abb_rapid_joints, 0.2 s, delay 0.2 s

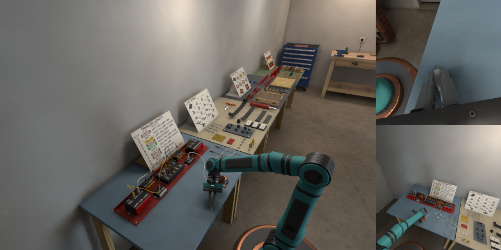R joints 41 -9 129 37 86 49, 430 -142 836, 14 68 -72, 98 -20 0, 11. Base. Camera 584 721 1859, -2 -87 -49, -100 4 -1
MoveAbsJ [41.0,-9.1,129.4,37.4,86.4,48.7], vmax, fine, tool0;
g_MoveTo 10.9;
Set_base [0.0,0.0,0.0];

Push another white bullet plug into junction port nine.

MoveAbsJ [40.9,-11.5,126.2,35.5,87.7,49.7], vmax, fine, tool0;
g_MoveTo 0.2;
